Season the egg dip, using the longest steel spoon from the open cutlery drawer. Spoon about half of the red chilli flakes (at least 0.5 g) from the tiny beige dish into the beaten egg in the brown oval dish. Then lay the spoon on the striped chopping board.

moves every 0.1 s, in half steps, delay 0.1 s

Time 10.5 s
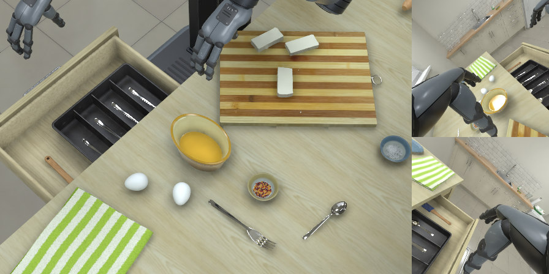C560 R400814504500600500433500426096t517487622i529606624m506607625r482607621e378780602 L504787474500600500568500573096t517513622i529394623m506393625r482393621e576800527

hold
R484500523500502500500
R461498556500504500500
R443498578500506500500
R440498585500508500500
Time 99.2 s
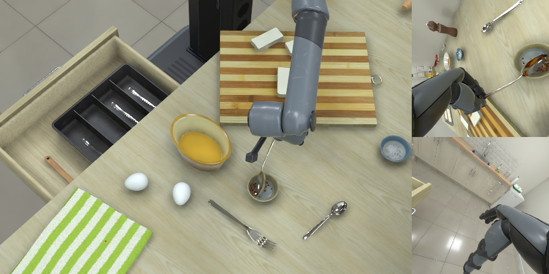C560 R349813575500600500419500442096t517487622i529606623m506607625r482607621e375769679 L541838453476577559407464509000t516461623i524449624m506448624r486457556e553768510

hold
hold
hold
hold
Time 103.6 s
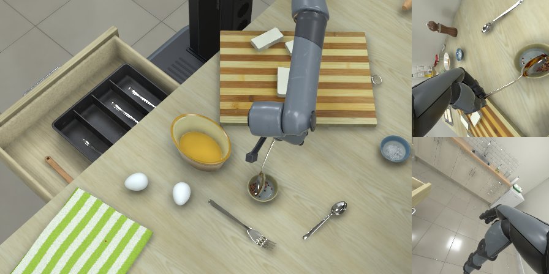C560 R349813575500600500419500442096t517487622i529606623m506607625r482607621e375769679 L541838453476577559407464509000t516461623i524449624m506448624r486457556e553768510

hold
hold
hold
hold
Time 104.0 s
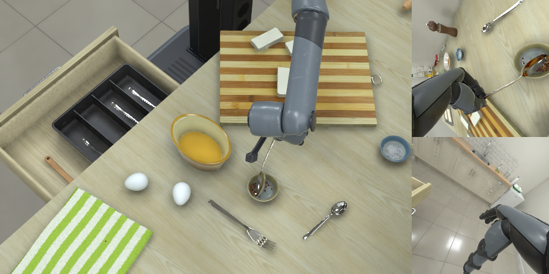C560 R349813575500600500419500442096t517487622i529606623m506607625r482607621e375769679 L541838453476577559407464509000t516461623i524449624m506448624r486457556e553768510

L484490500506492499500
L470480499511480499500
L465478495515474497500
L467482494514472498500
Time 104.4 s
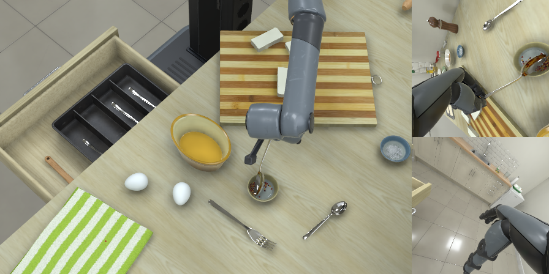C560 R349813575500600500419500442096t517487622i529606623m506607625r482607621e375769679 L537835452471574561406465498000t516461623i524448624m506448624r486457556e547770506

L473488496513472500500e452504480
L477490497510474503500e450492483
L481490495504474508500e469492491
L487498500501472511500e498500499
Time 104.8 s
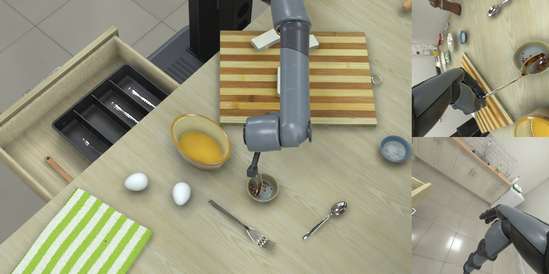C560 R349813575500600500419500442096t517487622i529606623m506607625r482607621e375770679 L530833451458568560409465476000t516461623i524448624m506448624r486457556e538770503

L490502503502470514500
L492504504500470516500
L492506504498472516500
L493506505496472517500e545504518
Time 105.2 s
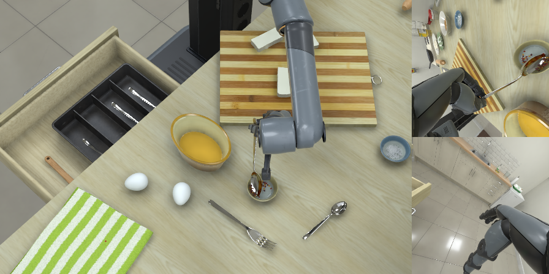C560 R349813575500600500419500442096t517487622i529606623m506607625r482607621e375769679 L527833451439563548421457456000t516461623i524448624m506448624r486457556e543771504

L495506506495474519500e551508520
L496506505494474521500e551504526
L498508503491476521500
L498508506491476521500
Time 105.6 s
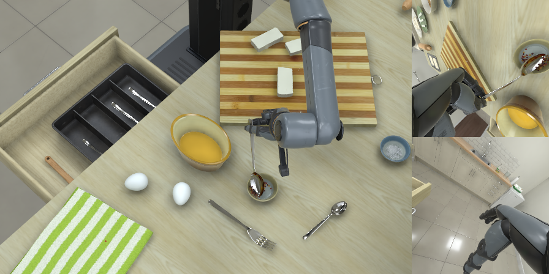C560 R349813575500600500419500442096t517487622i529606623m506607625r482607621e375769679 L525834452422554532438445444000t516461623i524448624m506448624r486457556e554771509

L498502506496484515500
L500500503
hold
hold
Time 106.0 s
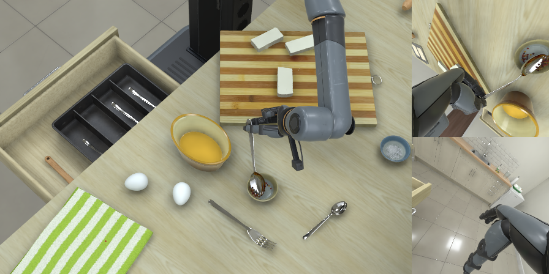C560 R349813576500600500419500442096t517487622i529606623m506607625r482607621e375769679 L525834452416548523448438440000t516461623i524448624m506448624r486457556e557771512

hold
hold
hold
hold
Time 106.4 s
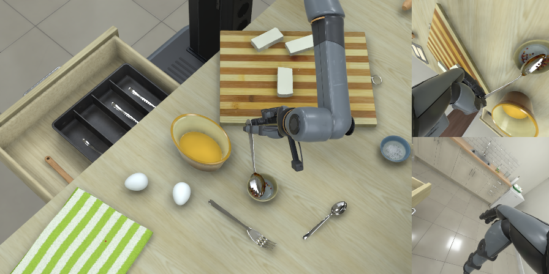C560 R349813575500600500419500442096t517487622i529606623m506607625r482607621e375769679 L525835452416548523448439440000t516461623i524448624m506448624r486457556e557771512

L498500499
hold
hold
hold
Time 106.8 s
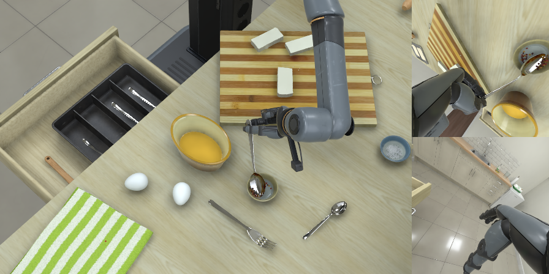C560 R349813575500600500419500442096t517487622i529606623m506607625r482607621e375769679 L525835452416548523448439440000t516461623i524448624m506448624r486457556e557771512

hold
hold
L498502503495490509500
L496506505492482517500
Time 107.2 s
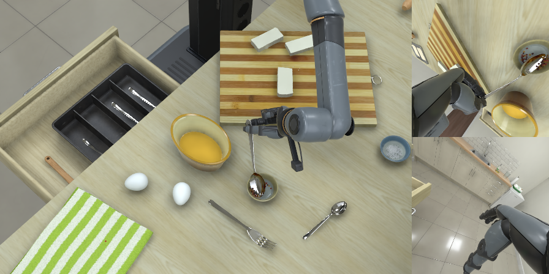C560 R349813575500600500419500442096t517487622i529606623m506607625r482607621e375769679 L524835452415548523449438440000t516461623i524448624m506448624r486457556e559770513

L498506506492478519500
L496506505492478519500
L496506505491480521500
L496508505489480520500
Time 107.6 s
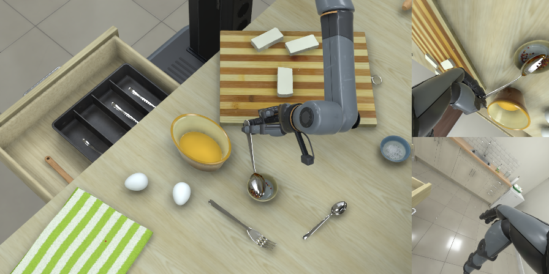C560 R349813575500600500419500442096t517487622i529606623m506607625r482607621e375769679 L523836452407536506469428438000t516461623i524448624m506448624r486457556e566769519

L494514508486482517500
L493518512480486512500
L498522516476490511500
L502524517476494511500
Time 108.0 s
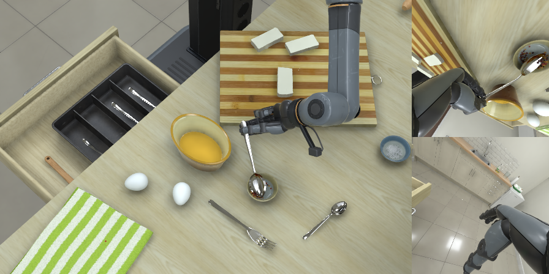C560 R349813575500600500419500442096t517487622i529606623m506607625r482607621e375769679 L522839454403524490485418444000t516461623i524448624m506448624r486457556e572768527

L510524513476500514500
L518520509481506518500
L516512505487504523500
L512504502494500526500
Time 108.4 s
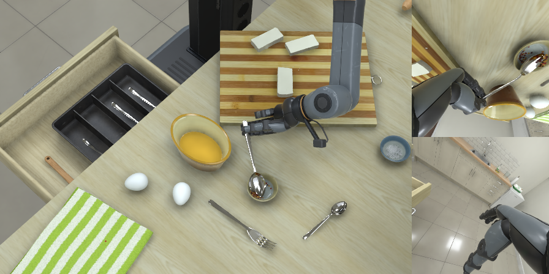C560 R349813576500600500419500442096t517487622i529606623m506607625r482607621e375769679 L524843456401510488496409458000t516461623i524448624m506448624r486457556e574768529

L510498500499498530500
L510496500500496528500
L506498499499498517500
hold
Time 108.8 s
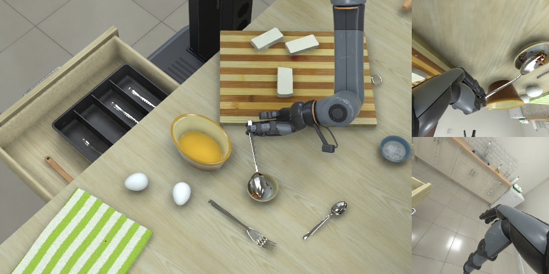C560 R349813575500600500419500442096t517487622i529606623m506607625r482607621e375769679 L526842456402490486515410459000t516461623i524448624m506448624r486457556e572769525

hold
hold
hold
hold
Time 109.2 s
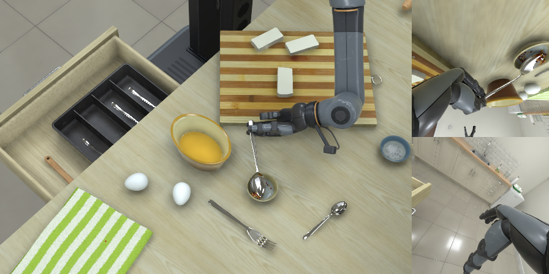C560 R349813575500600500419500442096t517487622i529606623m506607625r482607621e375769679 L526842456402489486516410459000t516461623i524448624m506448624r486457556e571769525

hold
hold
hold
hold
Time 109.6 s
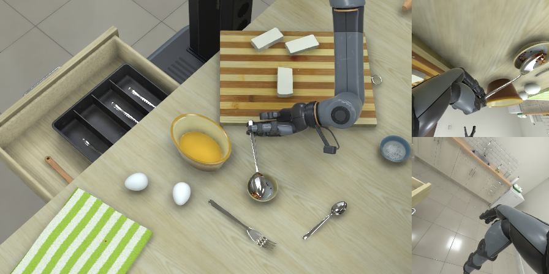C560 R349813575500600500419500442096t517487622i529606623m506607625r482607621e375769679 L526842456402489486516410459000t516461623i524448624m506448624r486457556e571769525

hold
hold
hold
L500496500503494510500
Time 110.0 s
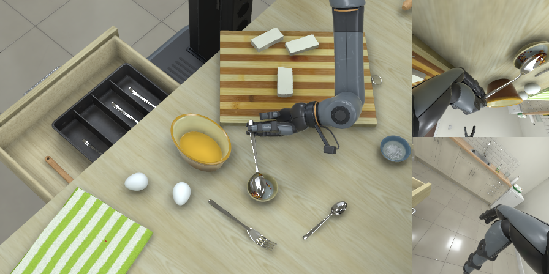C560 R349813575500600500419500442096t517487622i529606623m506607625r482607621e375769679 L526842456402489486516410459000t516461623i524448624m506448624r486457556e571769525

L498492499506490518500
L496494499504490521500
L494496501501488521500
L495498503497488520500
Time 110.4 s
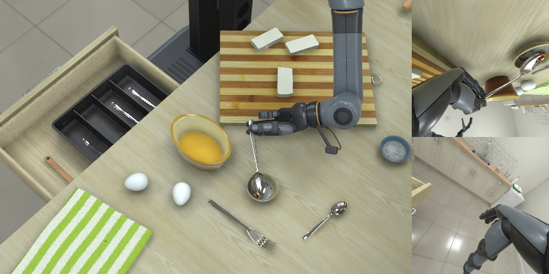C560 R349813575500600500419500442096t517487622i529606623m506607625r482607621e375769679 L526840455405477479530414458000t516461623i524448624m506448624r486457556e571770524

L497496508490492515500
L498496509486496502500
L501494508484500488500e513486523
L499492507487504482500
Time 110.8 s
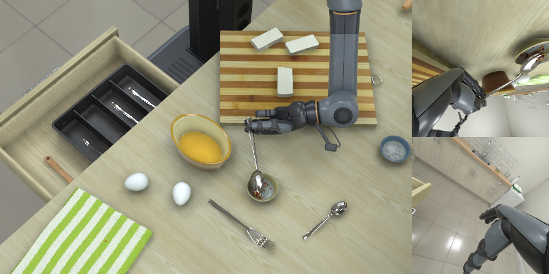C560 R349813575500600500419500442096t517487622i529606623m506607625r482607621e375769679 L525840457408470476537414466000t516461623i524448624m506448624r486457556e573769527

L499494507487504477500
L498492506487504477500e510478526
L501492506489502478500
L501496506493502487500
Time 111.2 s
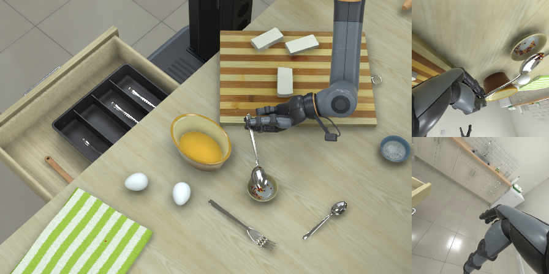C560 R349813575500600500419500442096t517487622i529606623m506607625r482607621e375769679 L525838458404481481524407473000t516461623i524448624m506448624r486457556e575765531

hold
hold
hold
hold
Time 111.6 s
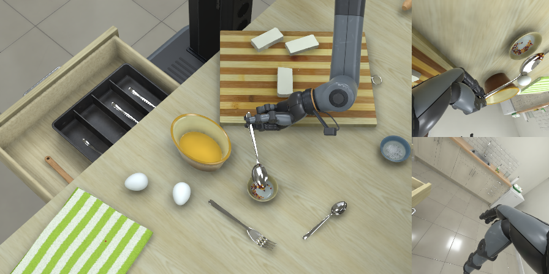C560 R349813575500600500419500442096t517487622i529606623m506607625r482607621e375769679 L525838459403486482518405476000t516461623i524448624m506448624r486457556e575764533

hold
hold
hold
hold
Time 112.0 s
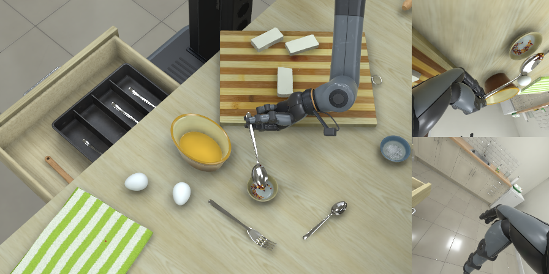C560 R349813575500600500419500442096t517487622i529606623m506607625r482607621e375769679 L525838459403486482518405476000t516461623i524448624m506448624r486457556e575764533

hold
L489484501497496490500
L475468503496490479500
L454460509496482476500
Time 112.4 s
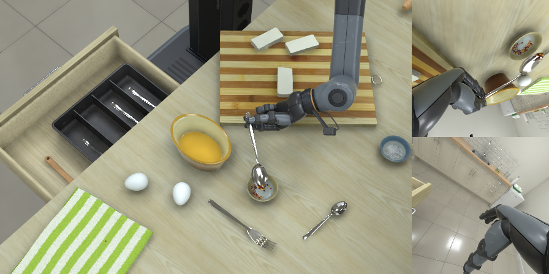C560 R349813575500600500419500442096t517487622i529606623m506607625r482607621e375769679 L523836459402491480514404477000t516461623i524448624m506448624r486457556e577761537

L434462516499476476500
L419468518502474478500
L414472518505472481500
L413474520507472482500
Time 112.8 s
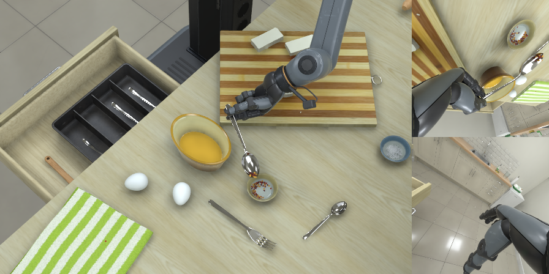C560 R349813576500600500419500442096t517487622i529606623m506607625r482607621e375769679 L508829462407507463501402478000t516461623i524448624m506448624r486457556e578754547

L415476527507474485500
L420484539506482492500
L422492550507488498500
L426496554507492501500
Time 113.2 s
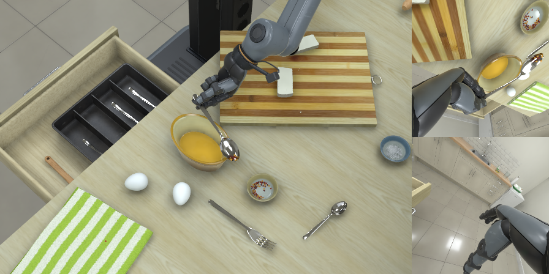C560 R349813575500600500419500442096t517487622i529606623m506607625r482607621e375769679 L490826468416518449496404473000t516461623i524448624m506448624r486457556e574747548

L429496554509494502500
L433490546515494504500t503479491m500508495
L443484534523494506500
L468474505535496507500
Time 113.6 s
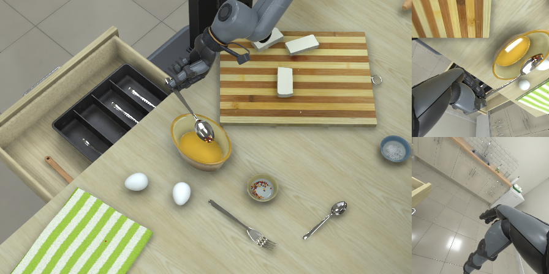C560 R349813575500600500419500442096t517487622i529606623m506607625r482607621e375769679 L475824479418521446499407464000t516461623i524448624m506448623r486457556e569743545

L493464477545500511500
L506460464550500511500
L510462462550500511500
L508464461547502512500
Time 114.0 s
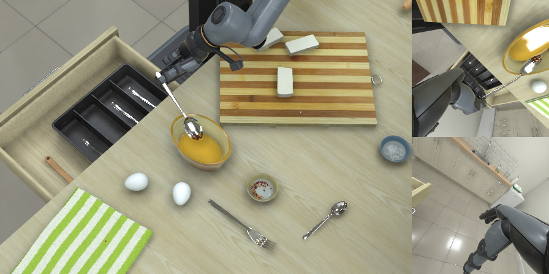C560 R349813575500600500419500442096t517487622i529606623m506607625r482607621e375769679 L473817475417533454506425435000t516461623i524448624m506449623r486457556e567745539

L505466458547502512500
L507476449548500513500
L512482443550500511500
L515486440548500510500
